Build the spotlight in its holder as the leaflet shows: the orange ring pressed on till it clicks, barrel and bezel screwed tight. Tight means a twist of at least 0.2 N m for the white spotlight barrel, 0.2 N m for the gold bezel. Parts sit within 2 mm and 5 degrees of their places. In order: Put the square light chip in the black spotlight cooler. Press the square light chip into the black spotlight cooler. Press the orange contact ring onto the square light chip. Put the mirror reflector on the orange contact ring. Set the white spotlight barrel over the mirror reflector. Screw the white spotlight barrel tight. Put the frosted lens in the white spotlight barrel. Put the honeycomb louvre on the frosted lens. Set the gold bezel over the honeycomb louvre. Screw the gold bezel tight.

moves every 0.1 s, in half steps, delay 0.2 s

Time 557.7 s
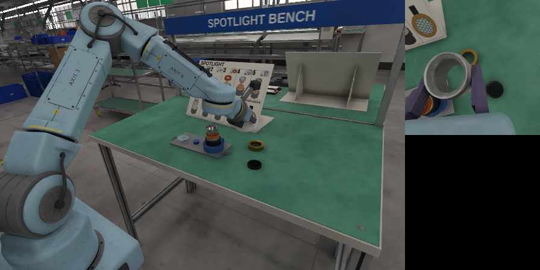C527 R533579423556560557571500430058e438502401

R419506543500490500500e434498508
R441512533
R467514518500496500500
R483512509
hold
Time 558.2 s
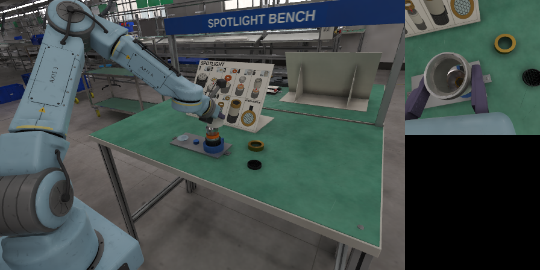C527 R509581435550560562578500437058e419500403

hold
R500500500
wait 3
R500502500
R500504500502500502500
R502506500
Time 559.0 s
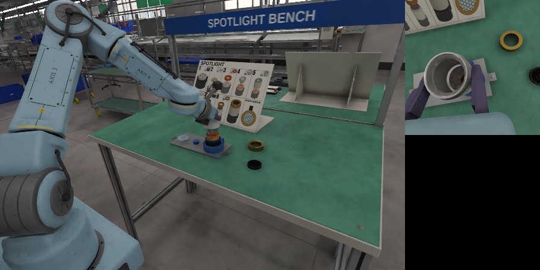C527 R507582436550560563579500438058e418500403

R502508500
R500510500
R498512500
R498510500
R500510500
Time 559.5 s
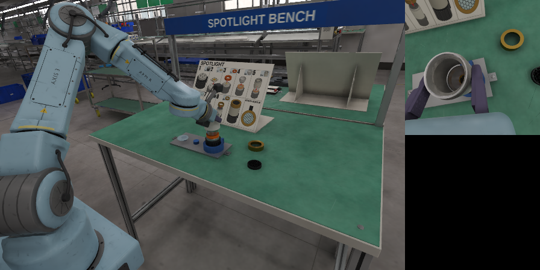C527 R507584436549560563578501438058e419501404

R500510500
R500510500
R500510500
R500510500
R500510500
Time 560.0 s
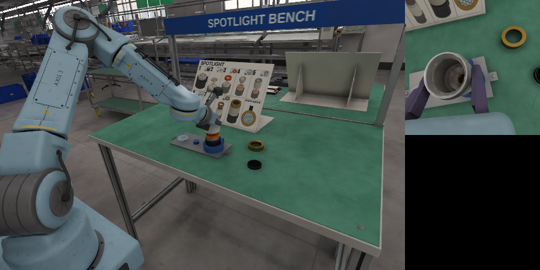C527 R507587436549560563579501438058e420504406

R500510500
R500510500
R500510500
R500510498
R500510498
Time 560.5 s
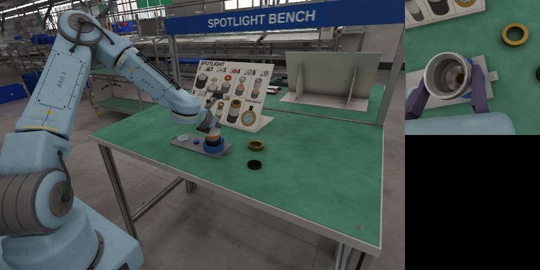C527 R507590436549560563579501438058e421505408

R500510500
R500510500
R500510500
R500510500
hold
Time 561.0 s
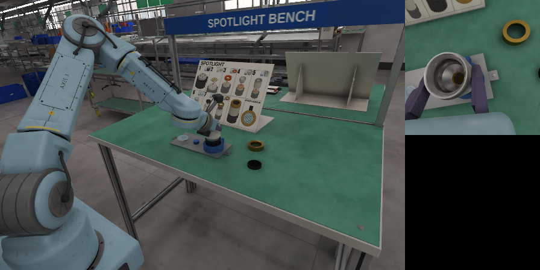C527 R507592436549560563579501438058e422508409

hold
hold
R498500500500498500511
hold
hold
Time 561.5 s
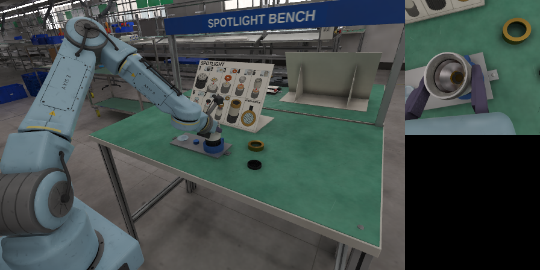C527 R507594436549560563579500438058e422509410

hold
hold
hold
R502500500
R504498497
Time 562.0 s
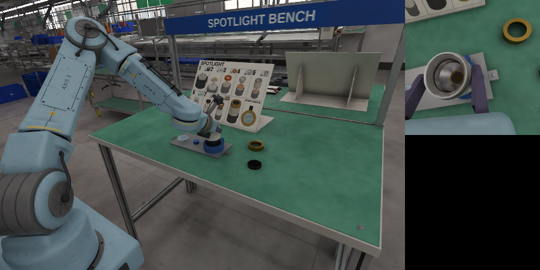C527 R507594436549560564579500439069e422509410

R506498497
hold
hold
hold
R503500504491484506500
R506500509481466510500e540488485
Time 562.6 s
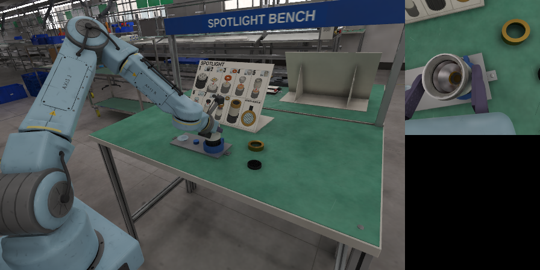C527 R508594436549560564579501439069e423508410

R508500513474450513500e547498491
R505502517468440514500e552506495
R503504518465434510500e553514498
R501504518463430507500e546524506
R498504521460426501500e537532512
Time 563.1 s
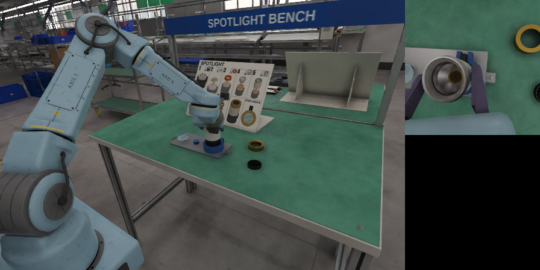C527 R509594439520575563595499470069e433508408

R496502521463424497500e528536517
R491500520466424492500
R489502518469424487500
R487502517472426483500
R486500515476424480500
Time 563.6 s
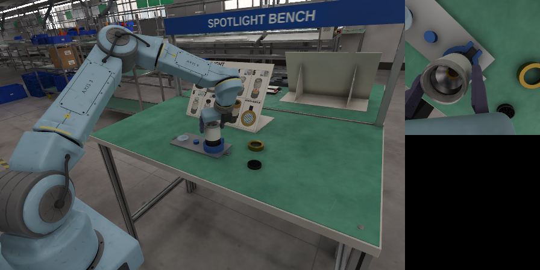C527 R508594444486593534592500539069e441516411

R482500513482424481500
R482500511486426480500e461522521
R479500508490426481500e453516519
R479500508495426483500e452506513
R482500503497434486500e461500507
